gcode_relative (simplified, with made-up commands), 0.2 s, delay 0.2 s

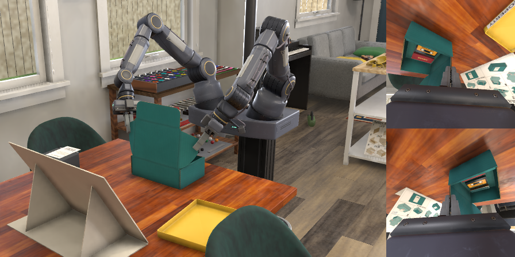R 596 -167 165, 39 48 -78, -84 53 -10, 2. L 596 152 166, 39 -48 -79, 84 53 10, 2. Base. Camera 1845 1018 734, -78 -55 -31, -58 82 0

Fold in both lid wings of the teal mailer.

T1 G91 G1 X-5.3 Y4.5 Z-2.9 A1.0 B-1.0 C-5.9 S0.3
T2 G91 G1 X-5.0 Y-4.3 Z-2.9 A-1.1 B-1.2 C5.3 S0.2
